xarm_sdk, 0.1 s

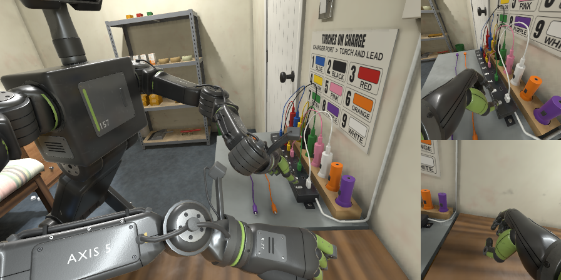R 608 -198 889, 31 41 -86, 95 -6 31, 11, tips 17 28 107, 18 65 108, 6 43 74, -10 40 66, -21 39 60. L 594 68 865, 56 19 -80, 23 -97 -7, 12, tips 15 -28 124, 15 -66 126, 7 -44 71, -10 -40 63, -22 -39 56. Base. Camera 571 -453 1241, -34 83 -44, 94 32 -11
right.set_servo_cartesian([607.7, -197.6, 889.4, 159.9, -24.2, 95.1])
right.set_gripper_position(96)
right.move_thumb(17.4, 28.4, 106.8)
right.move_index(17.9, 64.9, 107.9)
right.move_middle(6.3, 43.5, 73.7)
right.move_ring(-10.2, 40.1, 66.0)
right.move_little(-21.5, 39.0, 59.7)
left.set_servo_cartesian([593.6, 67.7, 864.9, -175.0, -36.4, 10.6])
left.set_gripper_position(106)
left.move_thumb(14.9, -27.9, 124.1)
left.move_index(15.0, -66.2, 125.6)
left.move_middle(6.6, -43.5, 71.4)
left.move_ring(-9.9, -39.7, 63.4)
left.move_little(-21.6, -38.8, 56.3)
base.move(0.0, 0.0, 0.0)

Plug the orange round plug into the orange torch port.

right.set_servo_cartesian([607.7, -197.6, 889.1, 159.9, -24.2, 95.1])
right.set_gripper_position(97)
right.move_thumb(17.3, 28.4, 106.8)
right.move_index(17.9, 64.8, 107.9)
right.move_middle(5.8, 44.2, 73.2)
right.move_ring(-10.2, 40.1, 65.5)
right.move_little(-20.8, 39.0, 59.1)
left.set_servo_cartesian([573.6, 86.9, 872.9, -170.9, -30.7, 2.3])
left.set_gripper_position(99)
left.move_thumb(14.9, -28.1, 124.0)
left.move_index(15.0, -65.9, 125.9)
left.move_middle(5.8, -43.6, 73.0)
left.move_ring(-10.0, -40.4, 64.9)
left.move_little(-20.8, -38.9, 57.4)
base.move(-0.1, 0.2, 0.0)
